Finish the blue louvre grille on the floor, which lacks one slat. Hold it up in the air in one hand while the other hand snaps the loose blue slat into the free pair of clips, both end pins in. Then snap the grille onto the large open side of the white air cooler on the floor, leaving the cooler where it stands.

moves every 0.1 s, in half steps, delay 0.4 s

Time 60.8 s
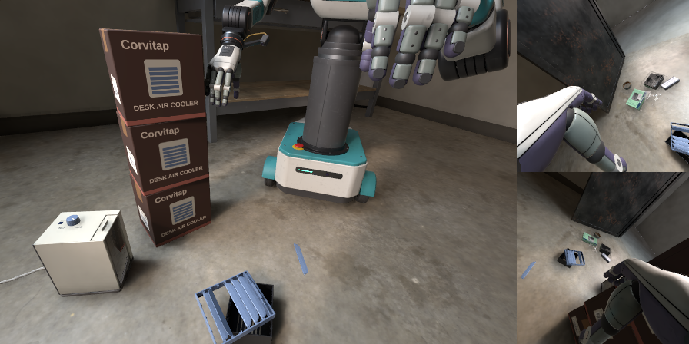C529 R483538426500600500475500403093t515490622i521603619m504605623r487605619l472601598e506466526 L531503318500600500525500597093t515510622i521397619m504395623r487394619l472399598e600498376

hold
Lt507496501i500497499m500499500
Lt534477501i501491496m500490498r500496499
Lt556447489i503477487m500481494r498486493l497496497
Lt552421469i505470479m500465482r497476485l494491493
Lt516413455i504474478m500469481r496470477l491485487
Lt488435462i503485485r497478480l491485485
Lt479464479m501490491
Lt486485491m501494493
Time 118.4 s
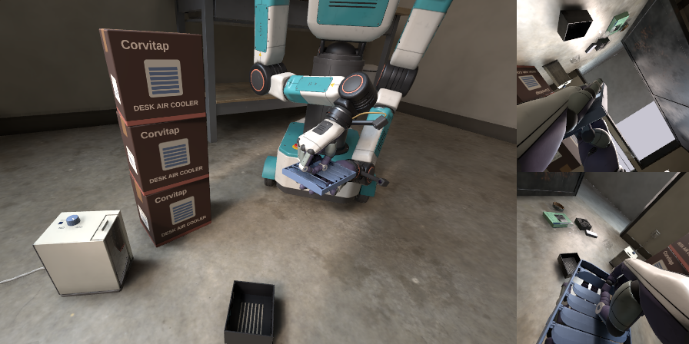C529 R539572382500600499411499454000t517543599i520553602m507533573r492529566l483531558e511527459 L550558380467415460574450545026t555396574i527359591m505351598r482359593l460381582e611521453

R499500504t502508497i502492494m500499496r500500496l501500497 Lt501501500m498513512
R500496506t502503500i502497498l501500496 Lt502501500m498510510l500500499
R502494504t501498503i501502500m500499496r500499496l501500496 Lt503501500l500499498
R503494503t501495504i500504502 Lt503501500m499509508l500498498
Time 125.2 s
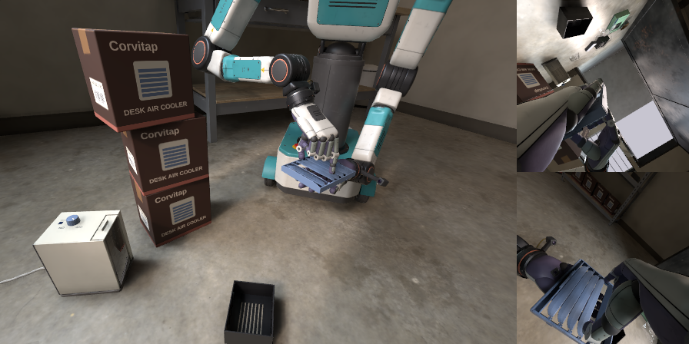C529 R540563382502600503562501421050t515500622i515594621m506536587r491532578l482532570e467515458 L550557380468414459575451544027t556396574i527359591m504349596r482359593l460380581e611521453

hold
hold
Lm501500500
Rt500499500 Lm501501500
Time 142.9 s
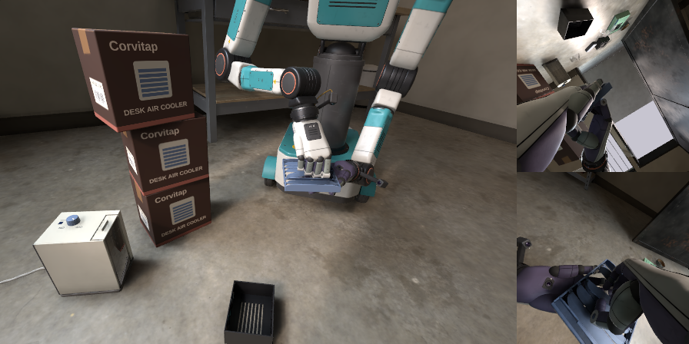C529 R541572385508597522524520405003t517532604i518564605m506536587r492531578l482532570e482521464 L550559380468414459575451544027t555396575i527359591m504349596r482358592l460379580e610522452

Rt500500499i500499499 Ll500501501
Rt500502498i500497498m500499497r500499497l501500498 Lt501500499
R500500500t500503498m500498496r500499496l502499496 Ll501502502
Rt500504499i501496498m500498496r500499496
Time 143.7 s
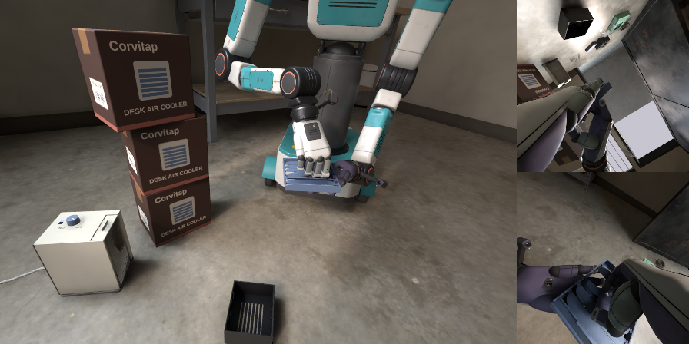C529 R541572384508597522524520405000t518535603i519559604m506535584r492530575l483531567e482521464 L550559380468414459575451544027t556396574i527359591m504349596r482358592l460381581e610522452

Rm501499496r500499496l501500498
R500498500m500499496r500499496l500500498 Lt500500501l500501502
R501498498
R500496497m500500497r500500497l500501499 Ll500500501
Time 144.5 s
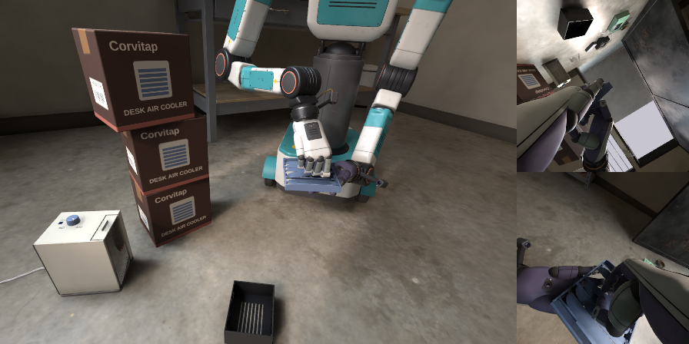C529 R541572384508597522524520405000t518536604i519560605m507532575r492528568l483530560e482521464 L550559380468414460575451545028t557397575i527359591m504349596r482358592l461381582e610522452

R501492496495510503500
R501496496493514505500 Ll500499499
R503496497492516506500e519502514 Lt501500500
R503498497491516508500 Lt501500500
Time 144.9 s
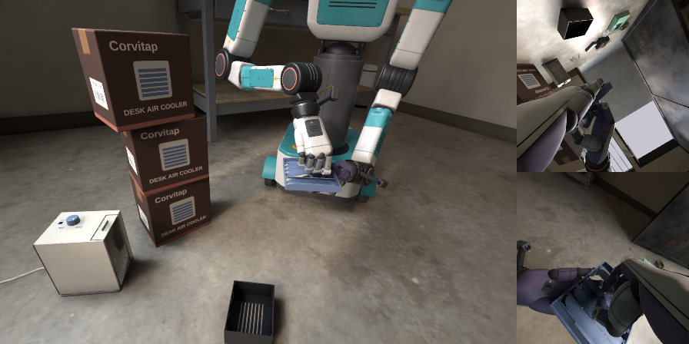C529 R541569384509597521523519404000t518535604i519559604m507532573r492529567l483531559e483521464 L550559380468414459575451544027t556396574i527359591m504349596r482358592l461380582e610522452

R503502497492514506500
R503504497490514505500 Lt498500500
R501504496490514505500 Lt501500500
R501502498495510503500 Lt499500500
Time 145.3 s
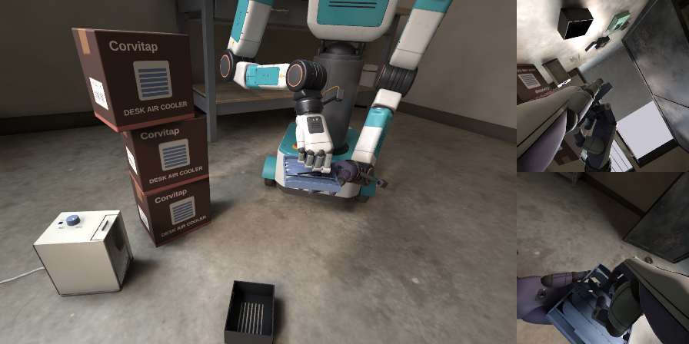C529 R541568383507599516512515402000t518535604i519559604m507532573r492529566l483531559e486522466 L550559380468414459575451544027t556396574i527359591m504349596r482358592l461380581e610522452

hold
R502500501499500502500 Lt499500500
hold
hold
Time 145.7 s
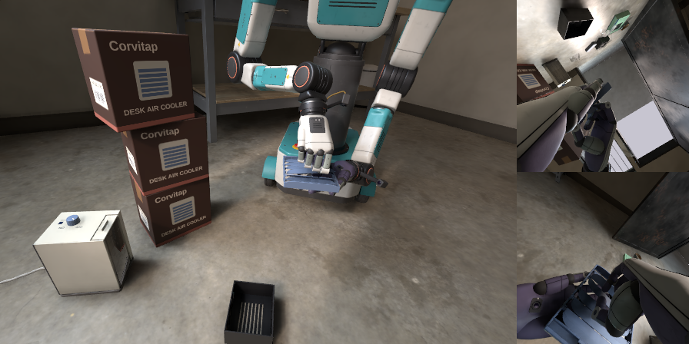C529 R541569381504600509502509400000t518535604i519559604m507532573r492529566l483531559e491522470 L550559380468414459575451544027t556396574i527359591m504349596r482358592l461379581e610522452

Ll500502502
hold
Ll500501501
Ll500499499
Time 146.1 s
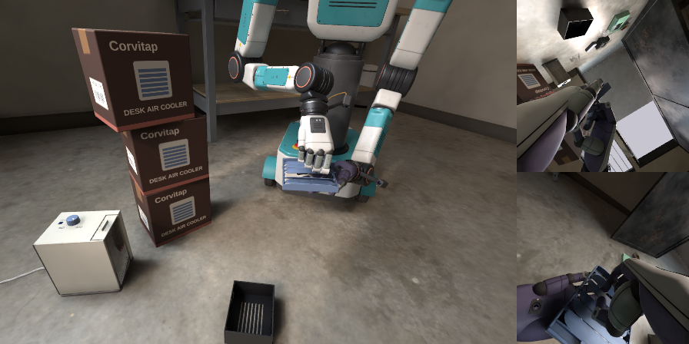C529 R541570382504600508501508400000t518535604i519559604m507532573r492529566l483531559e492522471 L550559380468414459575451544027t555396574i527359591m504349596r482358592l461379581e610522452

hold
R498500499502500501500 Ll499499499
R497502500502498504500 Ll499499498
R499502502500498506500
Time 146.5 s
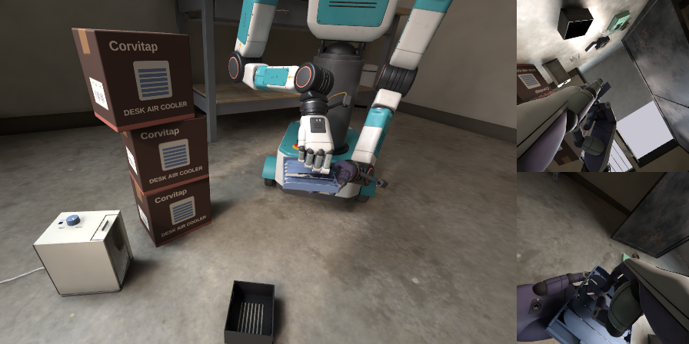C529 R541570382504600508501508400000t518535604i519559604m507532573r492529566l483531559e492522471 L550559380468414459575451544027t555396574i527359591m504349596r482358592l461380582e610522452

R499502502
R499504502502500504500
R499504502500500506500
R502502501499498504500
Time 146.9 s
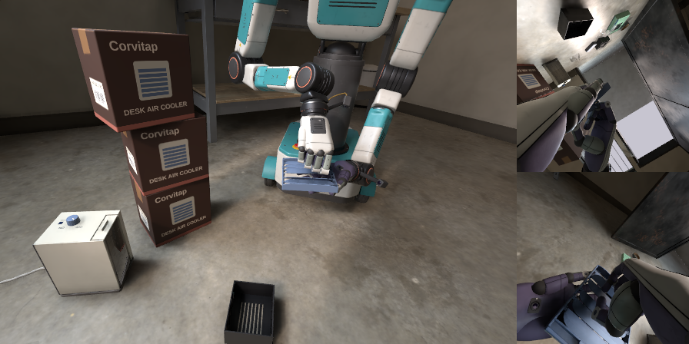C529 R541570382502600509502509400000t518535604i519559604m507532573r492529566l483531559e492522470 L550559380468414459575451544027t555396574i527359591m504349596r482358592l460379580e610522452

R502502501500498503500
Ll500501501
hold
Ll501501502
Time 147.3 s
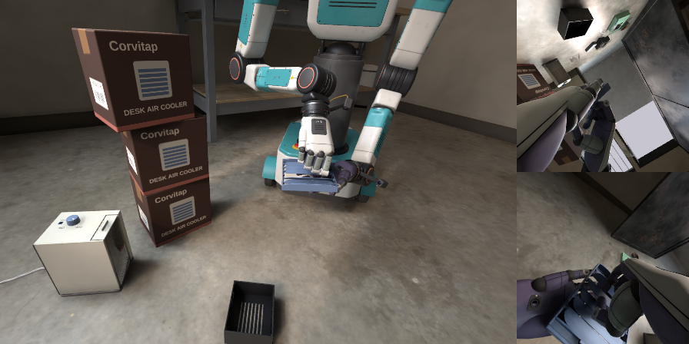C529 R541571382498600509502509400000t518535604i519559604m507532573r492529566l483531559e493522470 L550559380468414459575451544027t555396574i527359591m504349596r482358592l460378579e610522452

hold
hold
Ll500499499
Ll499500500
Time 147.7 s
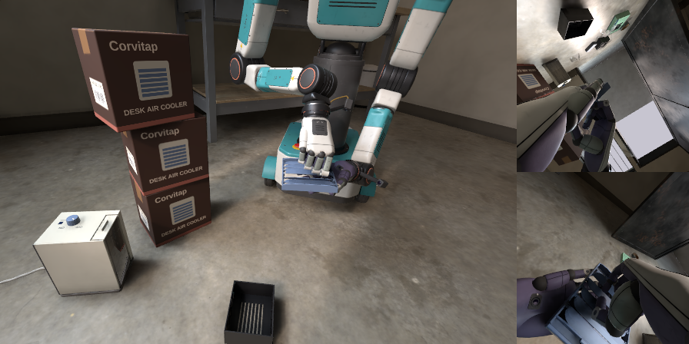C529 R541571382497600509502509400000t518535604i519559604m507532573r492529566l483531559e494522470 L550559380468414459575451544027t555396574i527359591m504349596r482358592l460379580e610522452

R498498499500502500500
R497498500
hold
R497500500
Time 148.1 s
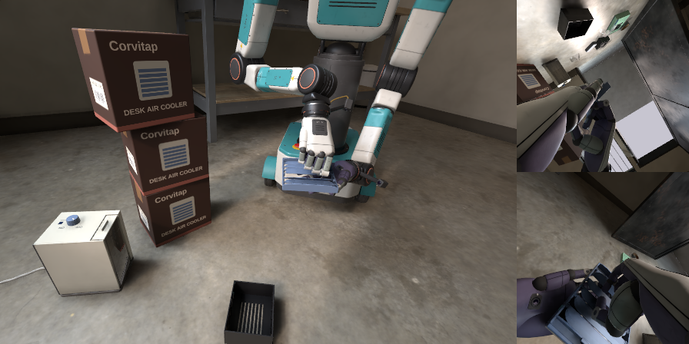C529 R541571382497600509502509400000t518535604i519559604m507532573r492529566l483531559e494522470 L550559380468414459575451544027t555396574i527359591m504349596r482358592l461379580e610522452

R497502500 Ll501500500
hold
R502502501
R502504501 Ll500501501
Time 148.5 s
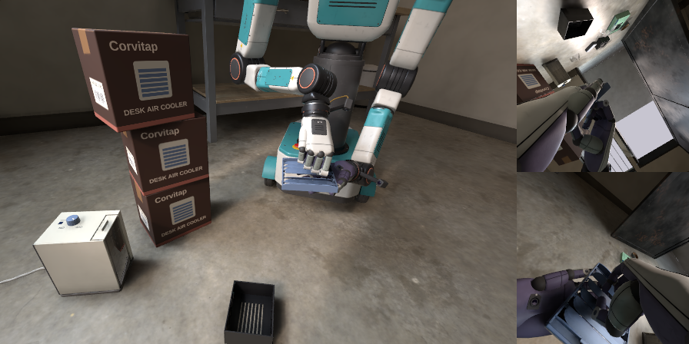C529 R540571382498600509501509400000t518535604i519559604m507532573r492529566l483531559e494522470 L550559380468414459575451544027t555396574i527359591m504349596r482358592l460379580e610522452

hold
Ll499500500
Ll500502501
hold
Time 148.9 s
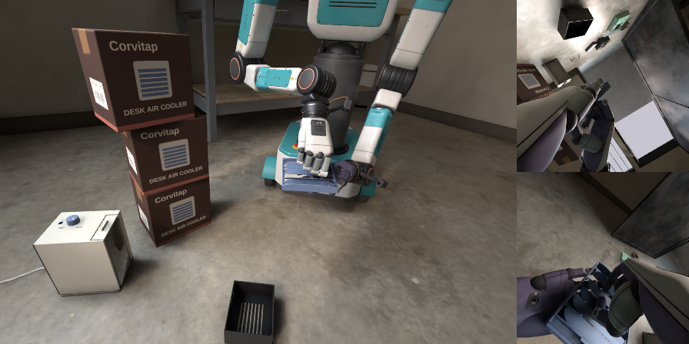C529 R540572382497600509501509400000t518535605i519559604m507532573r492529566l483531559e493522470 L550559380468414459575451544027t555396574i527359591m504349596r482358592l461379580e610522452

hold
hold
R500500500
R500502500500500503500
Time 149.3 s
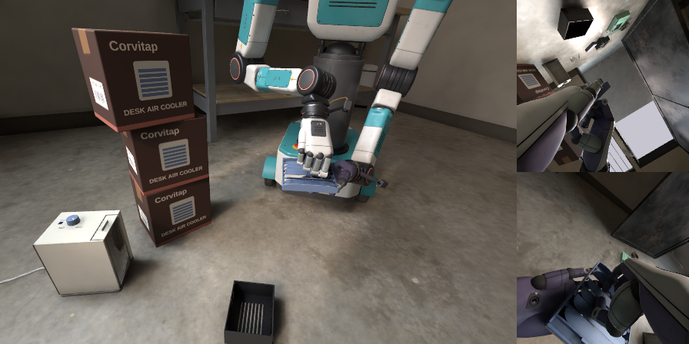C529 R540572382497600509501509400000t518535605i519559604m507532573r492529566l483531559e494522470 L550559380468414459575451544027t555396574i527359591m504349596r482358592l460380581e610522452

Ll500501502
Ri501496498 Ll500500501
Rt500501499i500499499r500500499 Lt501500501l500501502
Rt500499500i500501500r500500501
Rr499500500 Ll500502502
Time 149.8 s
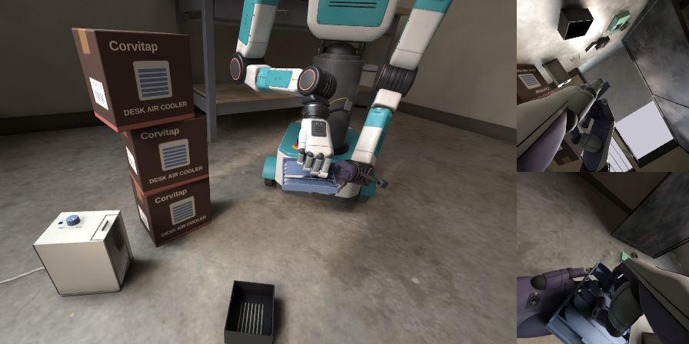C529 R540572382496600509501509400000t518535605i519559604m507532573r492529566l483531559e494522470 L550559380468414459575451544027t555396574i527359591m504349596r482358592l461381581e610522452

Rt500498500r500500499
Rt500498500i500502501r500500499
Rt500496500i499504501 Ll500501502
Rt500494502i499507502m500501504r500500503l500500502
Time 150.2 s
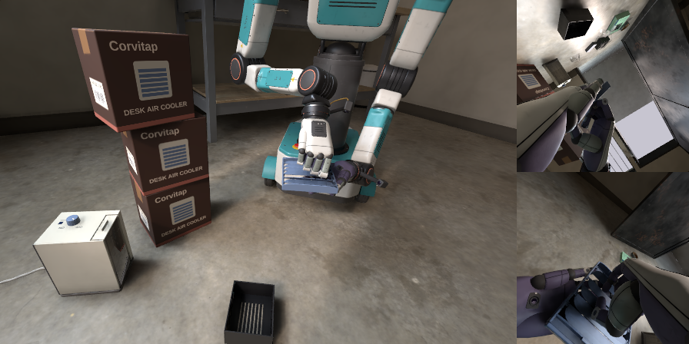C529 R540572382496600509501509400000t518534605i519559603m507532573r492529567l483531559e494522470 L550559380468414459575451544027t556396574i527359591m504349596r482358592l461380582e610522452

Rt500494501m500502508r500500505
Rt499496500i499503500m499502510r499500506l500499506 Ll499500500
Ri499501500m499503508r499502507l499501507 Lt499500500l500501501
Rm500501503r499502506l499501507
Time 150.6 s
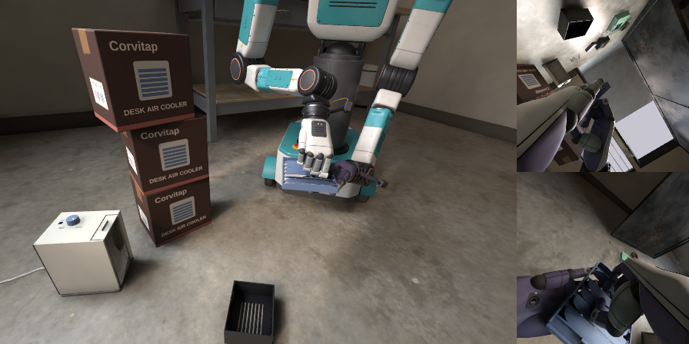C529 R540572382496600509501509400002t518531604i519563604m507533573r492529567l483531559e494523470 L550559380468414459575451544027t556396575i527359591m504349596r482358592l460381582e610522452

R502500501m500501503r500501503l500502506 Ll500501501
R500498503t500501500m500501503r500501502l500501504 Ll500500499
R499492502 Lt499499500l500499499
R494478500500502497500 Lt500499500
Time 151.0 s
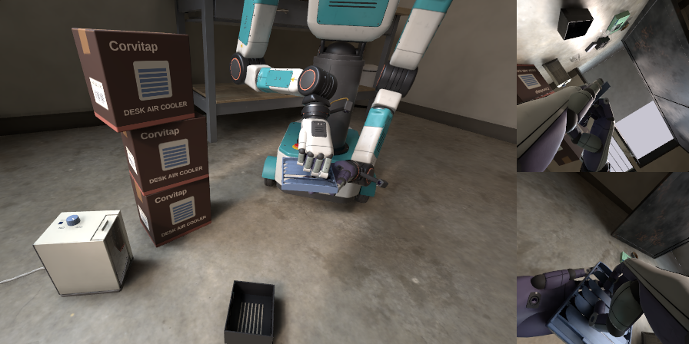C529 R540572382496600509501509400008t517527604i518566605m506535583r492530575l482531566e494522470 L550559380468414460575451545027t555396574i527359591m504349596r482358592l460381582e610522452

R490462502498504496500t500502500
R480456504497508495500m500500501 Lt501500500
R475458505498512493500t500498500i499502500 Lt499500500l500501501
R473462506498512493500t500496500i499504500 Lt501501500l500502502
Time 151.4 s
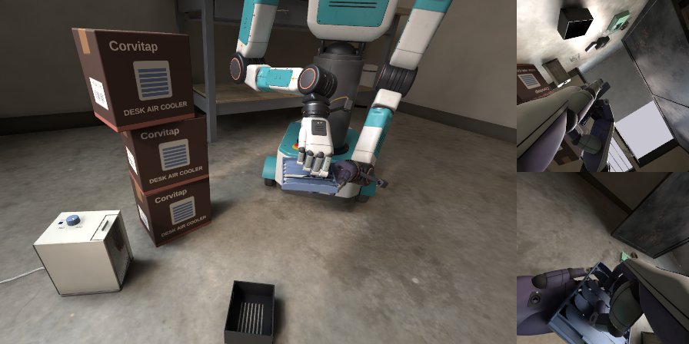C529 R540570382497600509501509400008t517528604i518566605m506536586r491532578l482532570e494522471 L550559380468414459575451545027t555396574i527359591m504349596r482358592l460379581e610522452

R478468504497510495500 Ll500501501
R487482502 Lt499499500l500500499
Rt500499500 Lt498499500l500499499
hold
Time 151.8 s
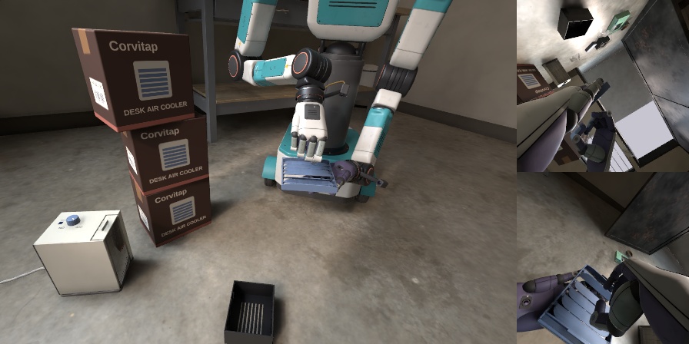C529 R536562383502600508495508400008t517528604i518567605m506536587r491532578l482532570e492521473 L550559380468414459575451544027t556396574i527359591m504349596r482358592l460380581e610522452

Ll500501501
R500498500 Ll500501500
hold
hold
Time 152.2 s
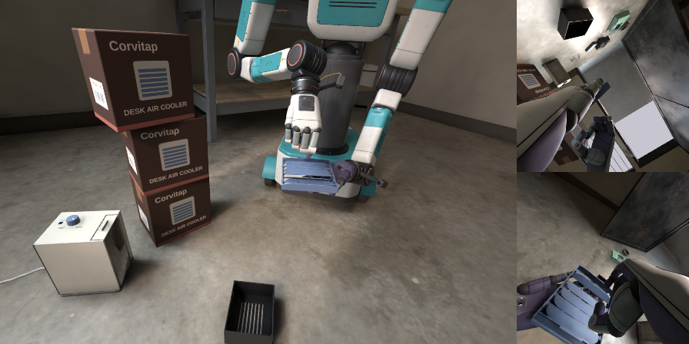C529 R534559384504600506491507401012t517526604i517570605m506536587r491532578l482532570e491520475 L550559380468414459575451544027t555396574i527359591m504349596r482358592l460380581e610522452

Ll499498498
Ll500500501
Rt500498502i500504502m500501501 Ll500498499
Rt501487512i499517504m499509510r499503505l500501502 Ll500501502
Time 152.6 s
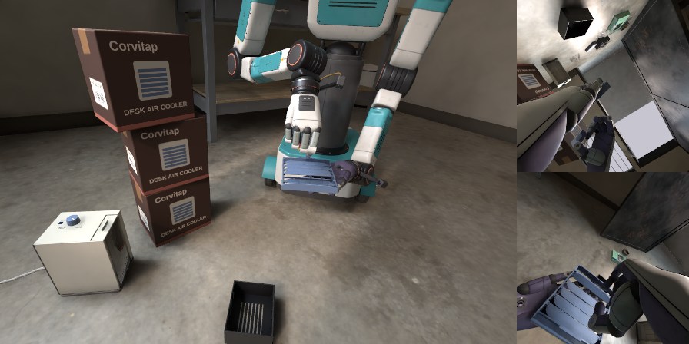C529 R534558383504600506491507401013t517525604i517570605m506536587r491532578l482532570e491520475 L550559380468414459575451544027t555396574i527359591m504349596r482358592l460380580e610522452

Rt501469517i498540503m497542528r496525529l497511519 Ll500501502
Rt500453508i503547497m497577522r494563536l490540532 Ll500501501
Rt497450490i505542490m499582505r497584520l488577515 Ll500501501
Rt496466484i505525489m501553491r498573497l489577492 Ll500501501
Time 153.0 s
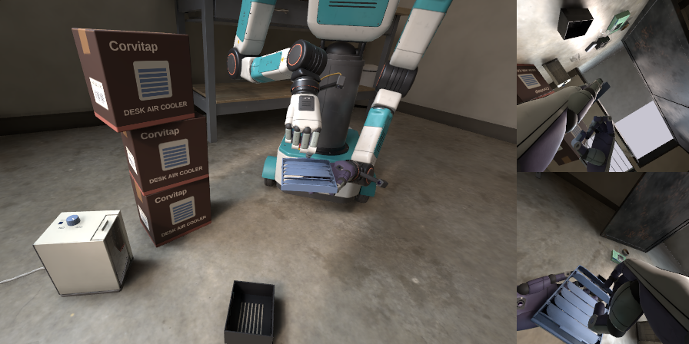C529 R534559383504600506492507401019t518522608i517575607m506538589r491532579l482532571e491520475 L550559380468414459575451544027t555396574i527359591m504349596r482358592l460378579e610522452

Rt497482487m501525489r502544485l494553477
Rt501490491m500510494r501520488l500519484 Ll500501501
Rl500507490
R500504500t500501500i500498502m500501501r500501499l501502497
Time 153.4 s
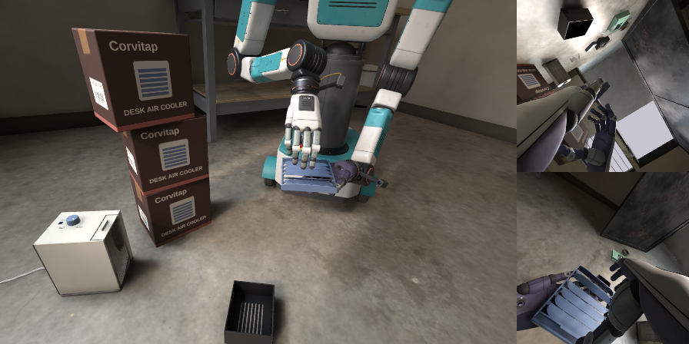C529 R534559383504600506492507401093t516476615i520624603m503616611r486602614l471588601e491520475 L550559380468414459575451544027t555396574i527359591m504349596r482358592l460379581e610522452

R500518500t500503502i500499501m500500501r500499501
R502532501t500507505i500496502m500498501e494498500
R502538501500502500500t500502502i500499501m500499501
R499538502t500499499
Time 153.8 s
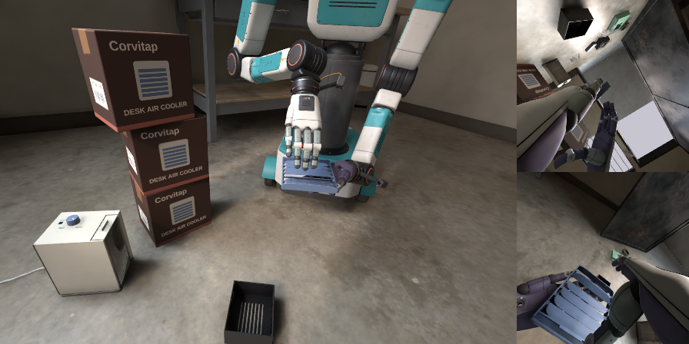C529 R534559383504600506492507401093t515463605i521631599m504632603r487632600l468622579e491520475 L550559380468414459575451544027t555396574i527359591m504349596r482358592l460380582e610522452

R500538503
R502536501502500501500
R502528501t500499499
R502520501 Ll500499500
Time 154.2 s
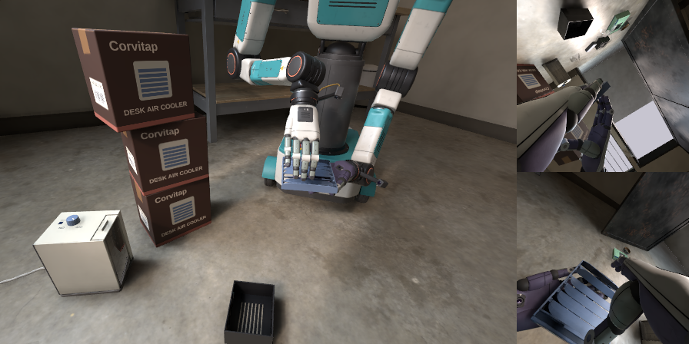C529 R534566384504600507491507401093t515467608i521628601m504630605r487630601l469623578e490520475 L550559380468414459575451544027t555396574i527359591m504349596r482358592l460380582e610522452

hold
hold
Rt500501500m500499500l500501498 Ll500499499
R500500500t500504503i500496504m500496504r500497503l500499502 Ll500500499
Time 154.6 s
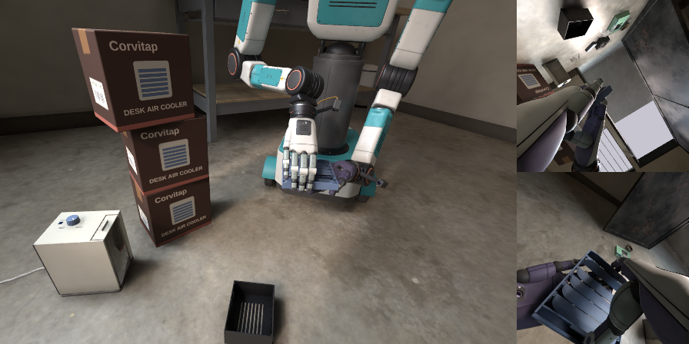C529 R534573384503600507491508401093t515465606i521628601m504630605r487630601l469623578e491520476 L550559380468414459575451544027t555396574i527359591m504349596r482358592l460380582e610522452

Rt501507506i500493507m500492507r500493506l501496506 Ll500501500
Rt501509508i500490509m500490509r500490508l502493509 Ll500500499
Rt500510508i500501499m500489509r500489509l503492509 Ll500501501
Rt500502503i500498500m500494504l502493507 Ll500500501
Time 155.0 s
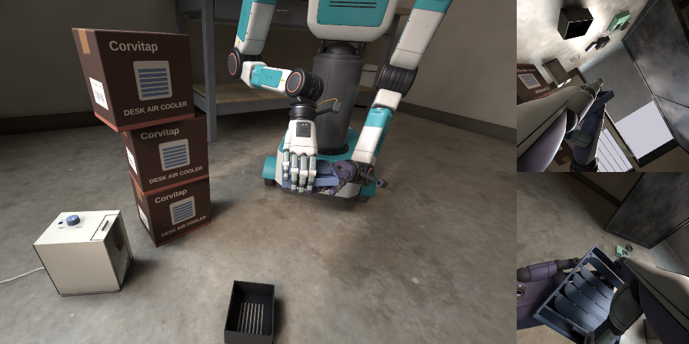C529 R534574384503600507491508401093t514466607i521628602m504629606r487630602l468623578e491520476 L550559380468414459575451544027t555396574i527359591m504349596r482358592l460379580e610522452

Rt500501499i500494503m500501498r500501500 Ll500502503
Rr501498501 Ll500502503
Rt500507502i500492505m500499499r501497502l500497503 Ll500503505
Rt501508504i500495503m500498501r500497502l500497503
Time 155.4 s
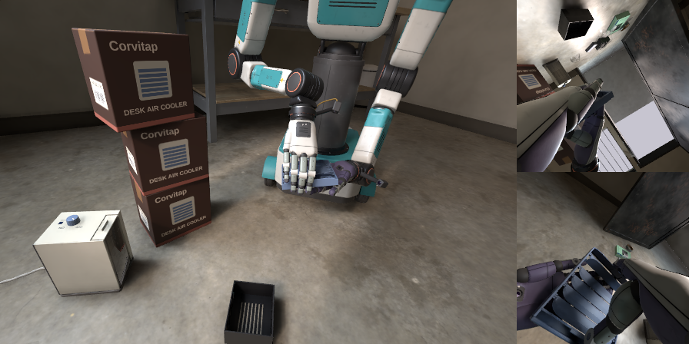C529 R534574384503600507491508401093t515471613i521624606m504618615r487621610l471615587e491520476 L550559380467415459575451544027t555396574i527359591m504349596r482358592l460378578e610522452

Ll501504505
Ri500497502r500497502 Ll501503504
L498496499
Ri500497502 Ll500504505
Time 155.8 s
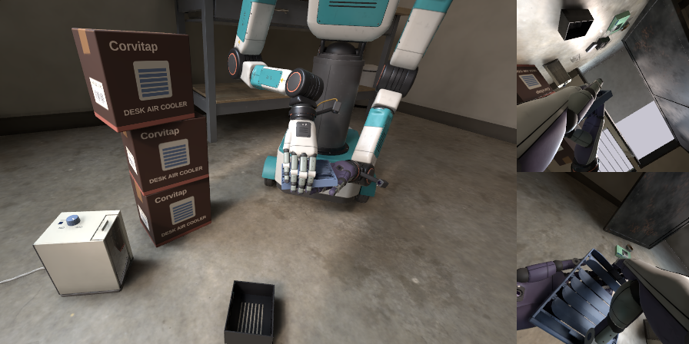C529 R534574384503600507491508401093t514471610i521619609m504619613r487620611l471611591e491520476 L550559380467415460575450544027t555396574i527359591m504349596r482358592l460378579e610522452

Rt500502501i500499501r500499501
R500500503t500499500i500499500r500500499
Rt500500499i500500499r500500499
R499498502t500500501i500499500r500499500
R500496500t500501500r500500501 Ll501504504
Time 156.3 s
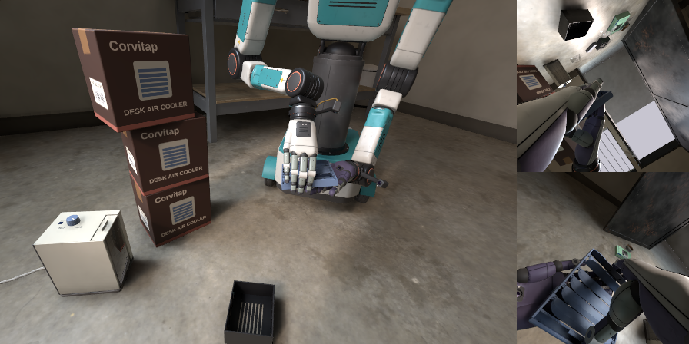C529 R534573384503600507491508401093t515472611i521619609m504618614r487620611l471609593e491520476 L550559380467415460575450544027t555396574i527359591m504349596r482358592l460378579e610522452

R502496501i500500501m500501499r500500501l500501499
R502494501t500497497i500504497m500504497r500504497l500504496 Ll501504504
R499492502t500492495i500508493m500510492r500506494l499509492 Ll502504505
R500490500t501491493i500509491m500510492r501511489l498510489 Ll502504504
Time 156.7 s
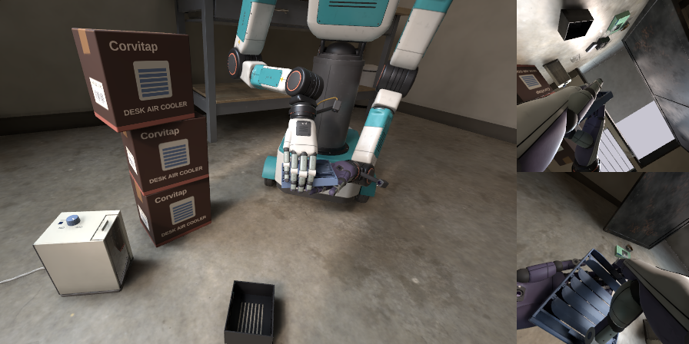C529 R534573384503600507491508401093t514471611i521620608m504618614r487621610l471610593e491520476 L550559380467415460575450544027t555396574i527359591m504349596r482358592l460380581e610522452

R500486500t501494496i500505495m500508494r500507492l498507492
R500482500t500499499r500503496l498505494 Ll500501501
R500480500i500500501l499503496 Ll499499499
R500476500r500499501 Ll499498499
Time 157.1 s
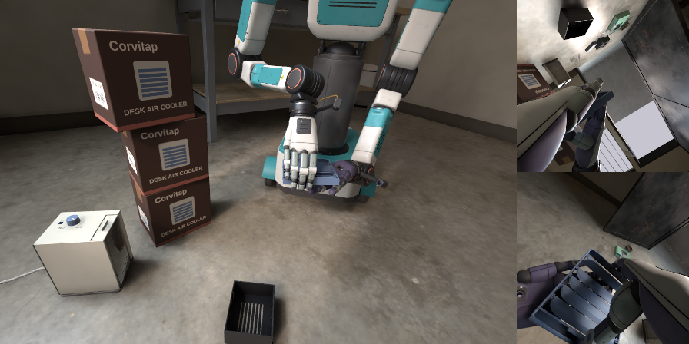C529 R534571384503600507491508401093t514467607i521625604m504624609r487626606l471616587e491520476 L550559380468414460575451544027t555396574i527359591m504349596r482358592l461383585e610522452

R500470500e493500496 Ll499498498
R500470500 Ll500498498
R500474500 Ll500499499
R500482500 Ll500498497
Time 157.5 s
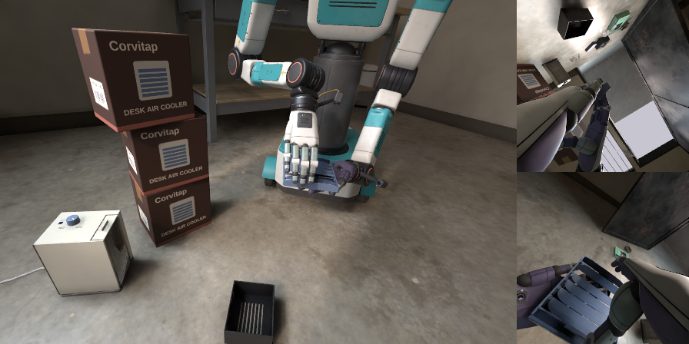C529 R534568384503600507491508401093t515464606i521629600m504630605r487631600l469622579e491520476 L550559380468414459575451544027t555396574i527359591m504349596r482358592l461384586e610522452

Ll499498497
hold
hold
hold
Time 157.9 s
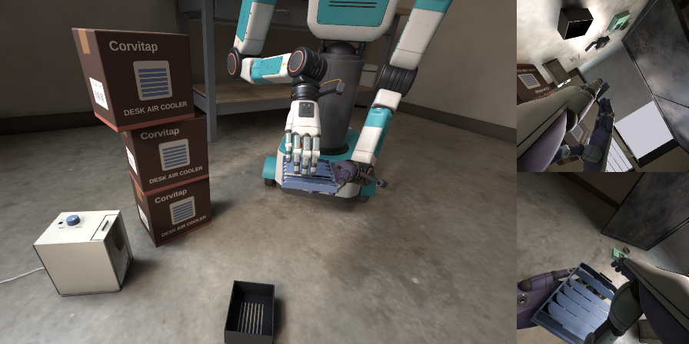C529 R534561384503600507491508401093t515464606i521629601m504630605r487630601l469623578e491520475 L550559380468414459575451544027t555396574i527359591m504349596r482358592l461381583e610522452

hold
R501498493501500498500t500503502i500495504m500496503r500498502l501497504
R502498486504500498500t500507505i500491507m500493506r500494506l502494507
R502498483507500498500t501508508i500489509m500490508r500491508l503492509 Ll500500501
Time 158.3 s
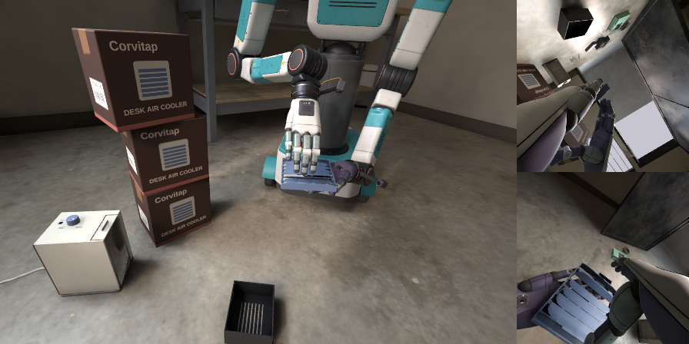C529 R534561384503600507491508401093t515464606i521629601m504630605r487630601l469623578e491520475 L550559380468414459575451544027t555396574i527359591m504349596r482358592l460379580e610522452

R500498482t500512509i500489509m500489509r500489509l502491509
R500500482504500498500t500511506i500489508m500489508r500489508l501492508
R502498483506500500500t500510505i500489507m500489508r500489508l501492507 Ll500501501
R502498483506500500500t500508504i500489507m500489507r500489507l500492507 Ll500501502
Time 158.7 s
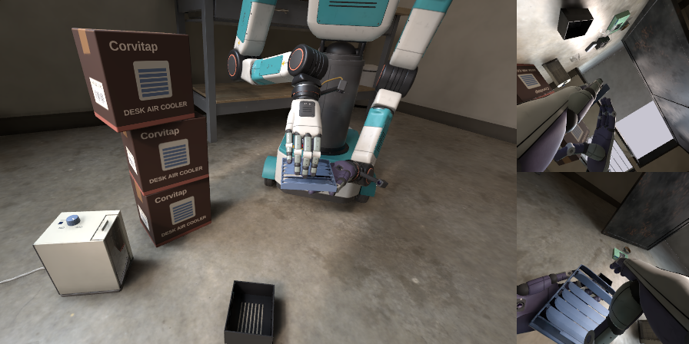C529 R534561382504599509491510401093t515468609i521623606m504625609r487627605l470619583e491521473 L550559380468414459575451544027t555396574i527359591m504349596r482358592l460379580e610522452

R499498483506500500500i500489505m500489504r500489505l500491506
R500500484507500498500t500504501i500489504m500489502r500489503l500491506 Ll500500499
R502498483t500505502i500490503m500489500r500489501l500492505
R502498483504500498500t500507502m500489500r500490500l500493504
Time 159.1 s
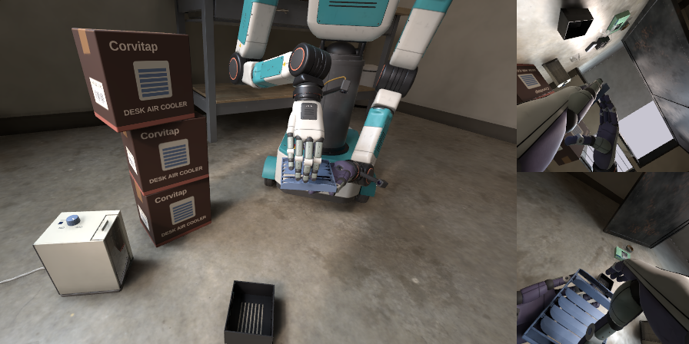C529 R535561378505599514491514401093t515481619i521609616m504611620r487613615l472609593e493523468 L550559380468414459575451544027t555396574i527359591m504349596r482358592l460379581e610522452

R500498482506500500500t500509501m500489500r500490500l500494503
R502500483506500500500t500510501i500498501m500489501r500490500l501494503
R502500483504500498500t500508500i500495501m500489500r500489500l501493503
R500498484504500498500t500508500i500492501m500489500r500489500l501491503
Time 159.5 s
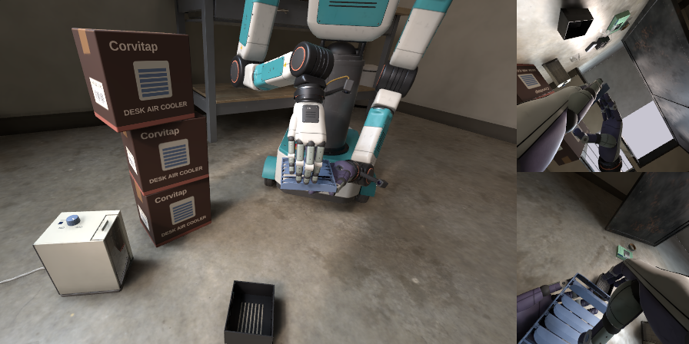C529 R535561375506598517491518402093t515488621i521596621m504597623r488599619l472598600e495525463 L550559380468414459575451544027t555396574i527359591m504349596r482358592l460379580e610522452

R500498484506500500500t500509500i500490501m500489500r500489500l500490503
R500502484506500500500t500511500i500489500m500489500r500489500l500490503 Ll500501501
R502506486504500498500t500511500i500489500m500489500r500489500l500491502
R501512490t500511500i500489500m500489500r500489500l500490501 Ll500501500
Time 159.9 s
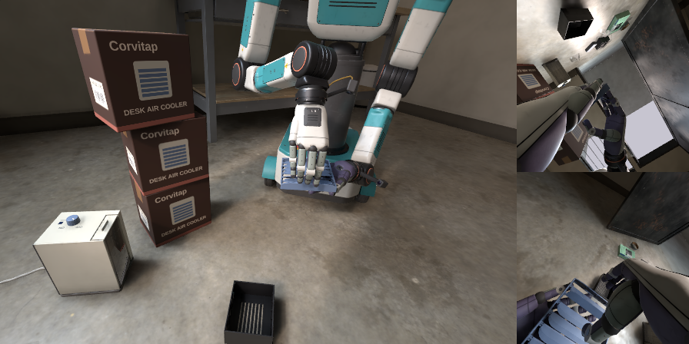C529 R535561371507597521491522403074t515499622i521592622m504584623r488586619l472590604e496526457 L550559380468414459575451544027t555396574i527359591m504349596r482358592l460379580e610522452

R500514497t500510500i500489500m500489500r500489500l500490501 Ll500501501
R500514500500500500500t500510500i500489500m500495500r500495500l500489500
R500514500t500509500i500489500m500496500r500495500l500494500 Ll501502501
R500508500t500509500i500496500r500497500l500496500 Ll500501501
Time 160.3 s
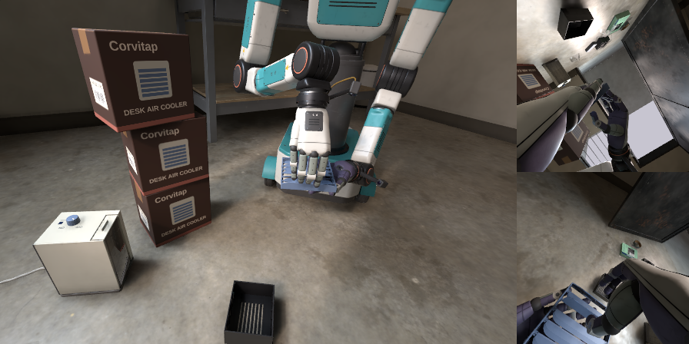C529 R535562368508596525491526404048t515511622i521578623m504570623r488572619l472578607e497527452 L550559380468414459575451544027t555396574i527359591m504349596r482358592l460380581e610522452

Rt500510500i500496500l500497500 Ll500502502
Rt500505500i500499500 Ll500500501
R500500500t500506498i500494499m500498499
Rt500501500i500498500m500500499 Ll500501501
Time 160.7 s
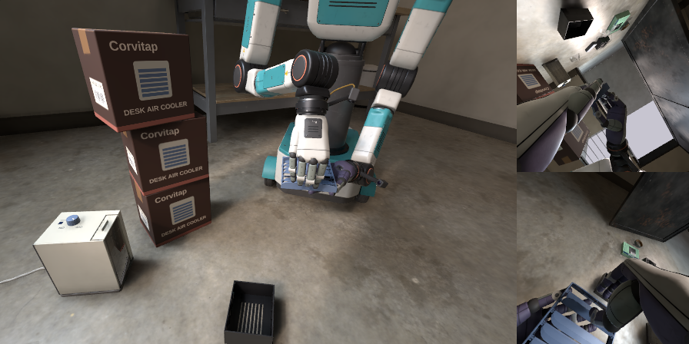C529 R535565368508596525491526404026t515523622i521565623m504562623r488564619l472566608e498527452 L550559380468414459575451544027t555396574i527359591m504349596r482358592l461381582e610522452

Rt500504500m500501500 Ll500500499
Rt500506499i500498500m500499500 Ll500500499
Rt500501500i500501500m500500501 Ll500500501
Rt500503499i500498500m500499500 Ll500500501
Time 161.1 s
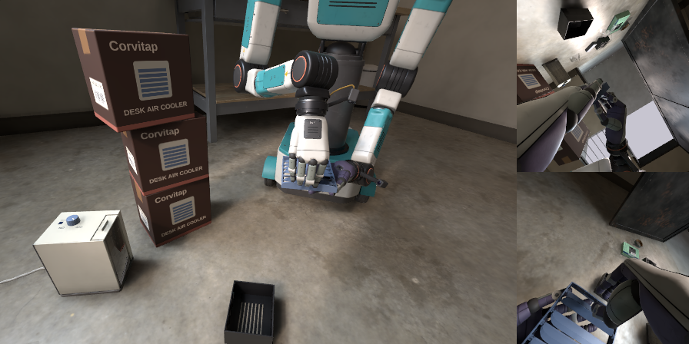C529 R535565368508596525491526404015t515531621i521561622m504560623r488562619l472564608e498527453 L550559380468414459575451544027t555396574i527359591m504349596r482358592l461381582e610522452

Rt499499501i500501500m500501500
Ri500501500 Ll500499499
hold
hold
